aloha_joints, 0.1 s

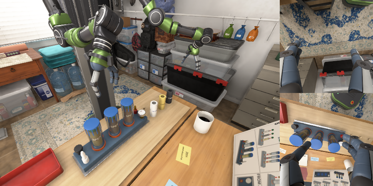R joints -19 18 93 -39 -98 -113, 574 -124 1099, -1 0 -100, -52 86 0, 83, tips 0 -50 146, 12 50 147, -12 50 147. L joints 41 34 46 -26 -110 -43, 442 594 970, 0 0 -100, -100 0 0, 126, tips 0 75 145, 12 -74 147, -12 -74 147. Torso joints 838. Base. Camera 1014 -248 1383, -68 44 -59, 55 84 -1
[0.712, 0.585, 0.803, -0.462, -1.917, -0.752, 1.00, 0.000, 0.075, 0.145, 0.012, -0.074, 0.147, -0.012, -0.074, 0.147, -0.331, 0.305, 1.623, -0.689, -1.718, -1.964, 0.66, 0.000, -0.050, 0.146, 0.012, 0.050, 0.147, -0.012, 0.050, 0.147, 0.838, 0.000, 0.000, 0.000]

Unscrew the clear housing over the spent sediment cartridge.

[0.713, 0.584, 0.806, -0.462, -1.919, -0.753, 1.00, 0.000, 0.075, 0.145, 0.012, -0.074, 0.147, -0.012, -0.074, 0.147, -0.366, 0.351, 1.483, -0.644, -1.552, -2.010, 0.56, 0.000, -0.039, 0.145, 0.012, 0.041, 0.146, -0.012, 0.041, 0.146, 0.838, 0.000, 0.000, 0.000]
